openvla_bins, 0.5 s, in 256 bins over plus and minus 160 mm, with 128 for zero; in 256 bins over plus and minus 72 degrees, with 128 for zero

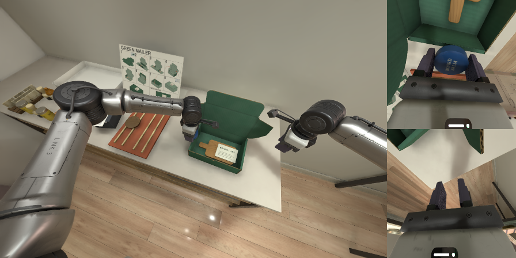R 343 59 493, 0 53 85, 63 -66 41, 28. L -7 18 621, 0 52 85, -35 80 -49, 64. Base. Head 18 58. Camera 1471, 0 -53 -85

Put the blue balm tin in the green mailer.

128 128 128 128 128 128 75 195 147 115 128 129 130 159 128 128 128 128 128
